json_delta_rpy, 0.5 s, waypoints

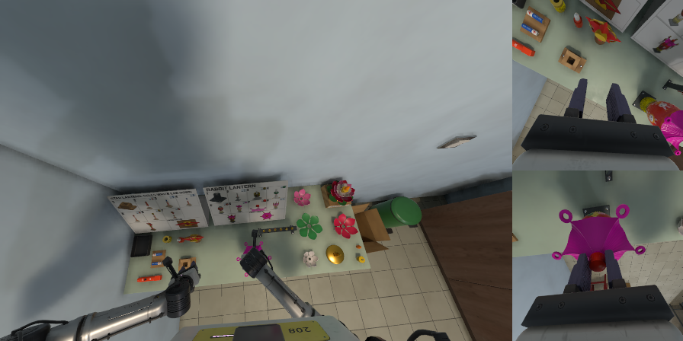R 167 9 217, -1 0 -100, 9 -100 -1, 26. L 147 280 239, 38 16 -91, 39 -92 0, 34. Base. Camera 219 -4 1058, 40 -2 -91, -6 -100 0

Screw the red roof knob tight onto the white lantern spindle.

{"right": {"position": {"x": -0.2, "y": 0.0, "z": -0.3}, "rotation": {"roll": -0.2, "pitch": -0.5, "yaw": -35.1}, "grip": 0.20}, "left": {"position": {"x": -0.2, "y": -0.1, "z": -0.3}}, "base": {"forward": 0.0, "left": -0.1, "turn_left": 0.0}}
